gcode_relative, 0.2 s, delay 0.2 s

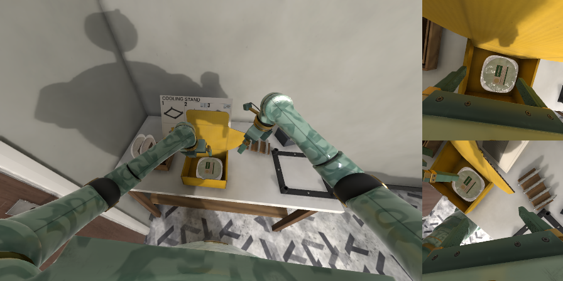R 506 -110 250, 14 19 -97, 82 -57 0, 110. L 500 111 147, 31 -12 -94, 0 -99 13, 110. Base. Head 6 49. Camera 104 8 703, 66 7 -75, 10 -99 0

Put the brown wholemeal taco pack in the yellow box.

T2 G91 G1 X-4.7 Y50.9 Z12.0 A-0.6 B0.2 C0.1 S110.0
